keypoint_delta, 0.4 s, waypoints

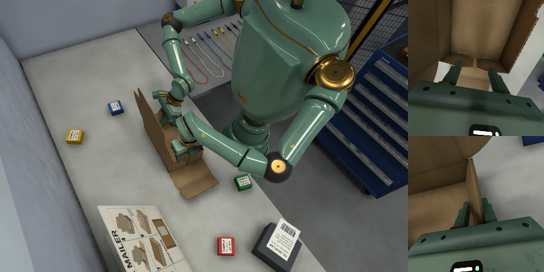R -104 915 647, -45 86 -25, -50 0 87, 29. L 18 863 456, 0 100 1, 88 0 48, 60. Base. Camera 945, 8 84 54, 100 -10 0

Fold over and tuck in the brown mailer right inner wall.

R496516507492500513508500485 L500507500505499502497500498 B500500500
